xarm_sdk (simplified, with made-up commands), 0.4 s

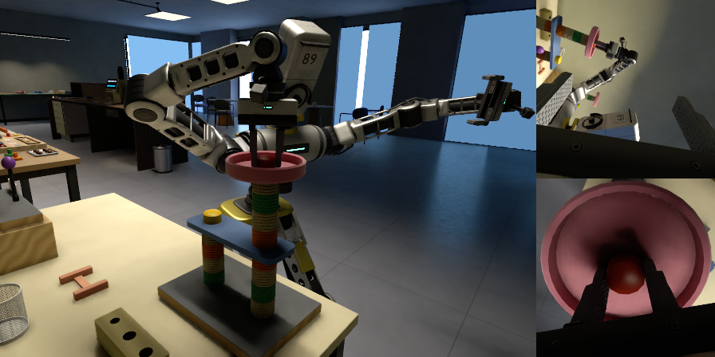R 358 -299 383, 0 0 -100, -56 -83 0, 37. L 479 344 499, -1 -100 2, 14 2 99, 110. Base. Camera 873 -683 533, -77 58 -28, 60 80 2
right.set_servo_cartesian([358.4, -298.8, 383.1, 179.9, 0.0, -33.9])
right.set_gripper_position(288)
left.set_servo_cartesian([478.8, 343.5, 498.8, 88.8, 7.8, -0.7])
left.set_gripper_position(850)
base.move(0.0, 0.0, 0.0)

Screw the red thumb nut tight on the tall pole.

right.set_servo_cartesian([360.3, -299.0, 380.1, 179.9, 0.0, -41.4])
right.set_gripper_position(216)
left.set_servo_cartesian([479.7, 343.0, 498.6, 88.9, 7.8, -0.7])
